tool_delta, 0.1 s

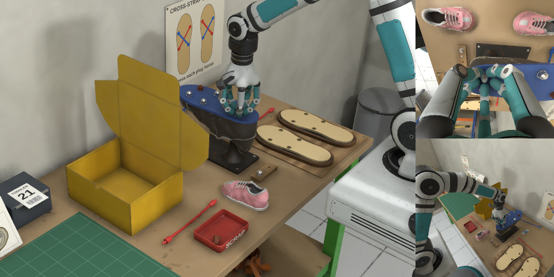R 115 890 1519, 0 100 1, -1 -1 100, 22, tips 0 -19 147, 18 -6 146, 11 15 146, -11 15 147, -18 -6 147. Base. Camera 1906, 2 55 84, 100 -3 0

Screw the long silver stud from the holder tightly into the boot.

R500500500500500449501t500500500i500500500m500500500r500499499l500500500
